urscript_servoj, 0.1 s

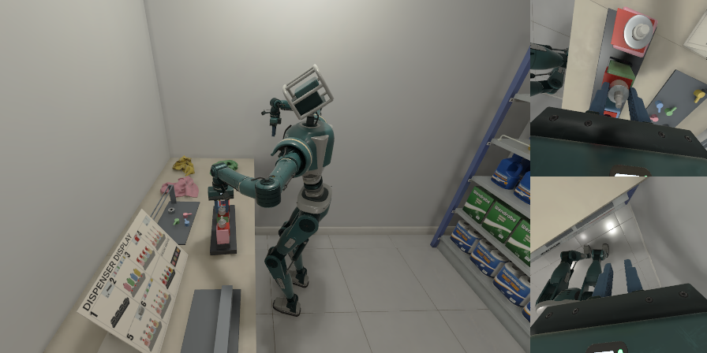R joints 126 80 -109 126 -76 100 35, 332 -333 281, 0 0 -100, 18 -98 0, 22. L joints 64 97 -71 126 -92 82 152, 304 412 161, 0 0 -100, 84 55 0, 33. Torso joints 441. Base. Camera -207 1205 883, 31 -81 -50, -93 -38 4
servoj([2.1917, 1.3982, -1.8948, 2.1918, -1.3184, 1.7395, 0.6191]) # right
rq_move(205) # right
servoj([1.1094, 1.6963, -1.2411, 2.1921, -1.5998, 1.4340, 2.6606]) # left
rq_move(177) # left
set_torso([0.441])
set_base([0.000, 0.000, 0.0000])

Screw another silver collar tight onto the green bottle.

servoj([1.0997, 1.6966, -1.2322, 2.1923, -1.5993, 1.4328, 2.4330]) # left
rq_move(189) # left
